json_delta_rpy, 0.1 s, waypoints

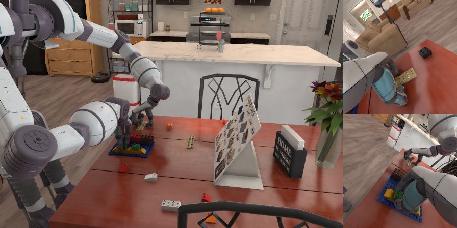R 359 153 822, -2 -3 -100, -10 99 -2, 25, tips 21 34 153, 34 80 154, 10 80 154. L 333 467 775, 0 0 -100, 99 11 0, 25, tips 24 -26 133, 25 -90 135, 8 -54 93. Base. Camera 906 -961 1452, -25 90 -36, 96 27 1

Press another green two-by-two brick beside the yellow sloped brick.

{"right": {"position": {"x": -0.2, "y": -0.3, "z": -8.9}, "rotation": {"roll": -1.3, "pitch": -0.3, "yaw": 0.0}, "grip": 0.09, "thumb": {"thumb_x": 3.0, "thumb_y": 29.5, "thumb_z": -10.0}, "index": {"index_x": -2.2, "index_y": -15.3, "index_z": -4.7}, "middle": {"middle_x": -1.2, "middle_y": -14.5, "middle_z": -5.4}}, "left": {"position": {"x": 0.6, "y": 0.3, "z": -0.5}, "rotation": {"roll": -0.2, "pitch": 0.3, "yaw": 0.0}, "thumb": {"thumb_x": -0.3, "thumb_y": -0.5, "thumb_z": 0.7}, "index": {"index_x": 0.0, "index_y": -0.3, "index_z": 0.2}, "middle": {"middle_x": -0.1, "middle_y": -0.1, "middle_z": -0.3}}, "base": {"forward": 0.2, "left": 0.7, "turn_left": 0.0}}
